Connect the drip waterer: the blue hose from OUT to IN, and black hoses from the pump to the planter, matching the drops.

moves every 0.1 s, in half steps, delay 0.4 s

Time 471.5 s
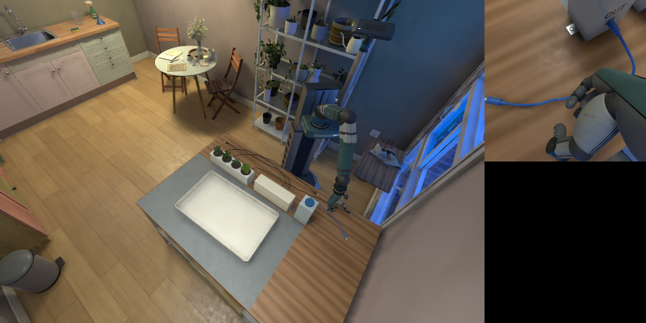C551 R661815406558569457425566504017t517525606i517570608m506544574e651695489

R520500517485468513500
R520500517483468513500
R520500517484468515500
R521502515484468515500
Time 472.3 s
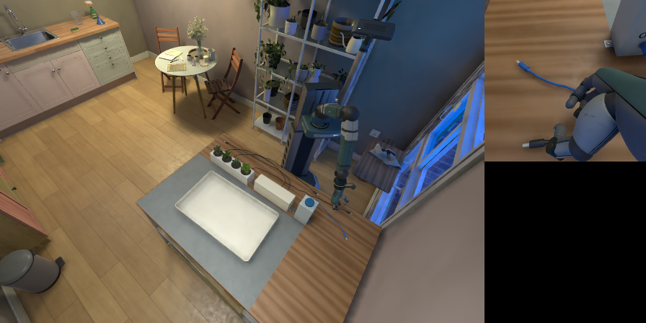C551 R669815414562573471425545452017t517525606i517570608m506544574e654691492

R516520512482472518500
R516520512483472520500
R516520512483472520500
R514520512483476520500
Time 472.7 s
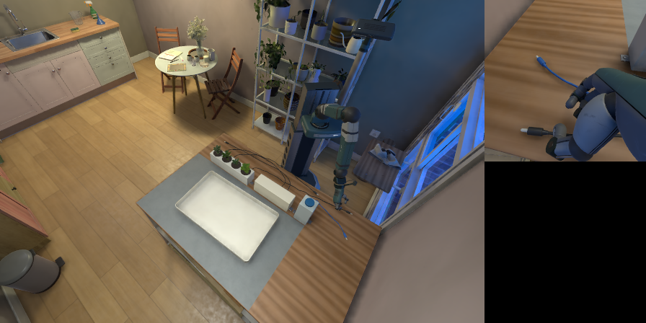C551 R673818417558577475433528431017t517525606i517570608m506544574e656692491

R511514509486480515500
R508512506489486512500
R505506503
R502502501
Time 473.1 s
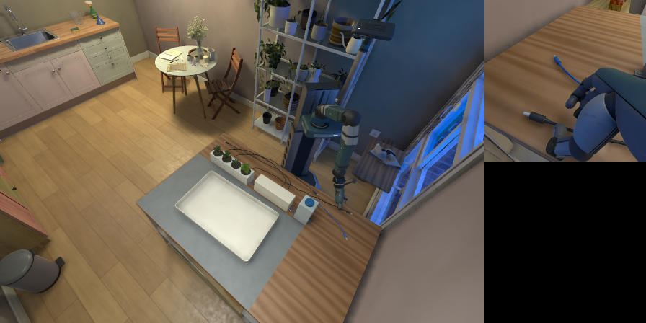C551 R676823420552582476446509416017t517525606i517570608m506544574e658696489

R501500502500500500500
R500500500
R501500498t500501500
R511506486501496504500t500503499i500497499m500500499
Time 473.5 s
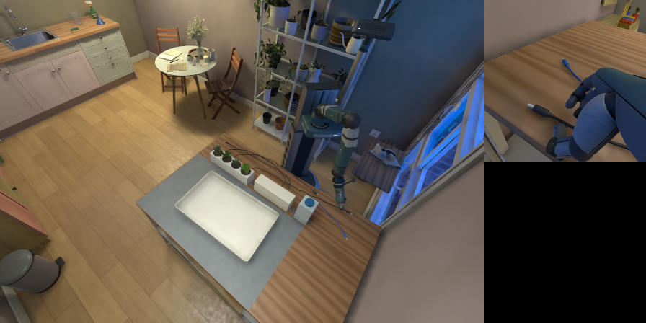C551 R677825420548584475453500412017t517525606i517570608m506544574e659699487

R522512475502492506500t500502500i500497500m500499500
R529520464504488507500t500503499i500497499m500500499
R529524464502488508500t500499500i500500501m500500501
R518526476502492506500t500502499i500497499m500500499
R507526489t500498500i500500501m500500501
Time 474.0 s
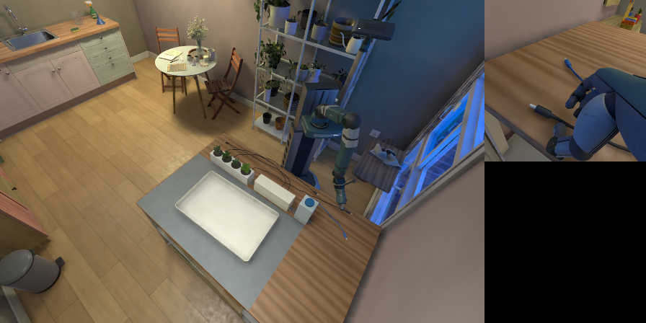C551 R678826419547585476455500411015t517526606i517568607m506544574e659699487

R501522498t500500501
R500516500
hold
Ri500501500
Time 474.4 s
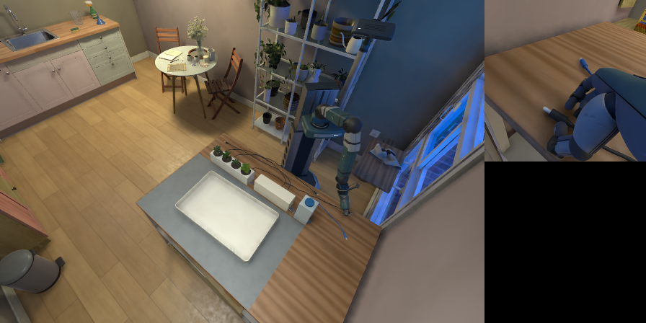C551 R683831413544588481461500408012t517527606i517566607m506543574e662705484

hold
hold
R500504500t500505500i500495500
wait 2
Ri501495500
hold
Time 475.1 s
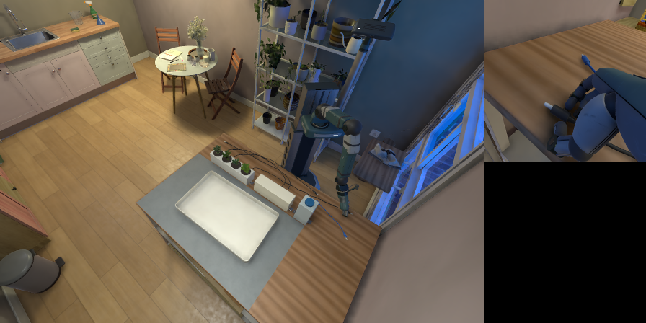C551 R683833413545587481461500408013t517527606i518567608m506543575e662708483

Rt499498500i500495500
Rt499496500i500495500
Rt500499500i499500500
Rt500503499i500499499m500500498
